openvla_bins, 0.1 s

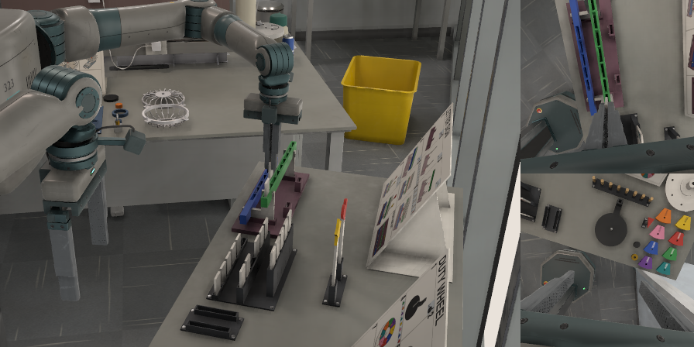R -254 130 1016, -2 89 46, -9 46 -88, 128. L 26 -25 1673, -2 89 46, 97 14 -21, 4. Base. Camera 921, 2 -89 -46

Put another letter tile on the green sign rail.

128 128 128 128 128 128 255 128 128 128 128 128 128 0 128 128 128
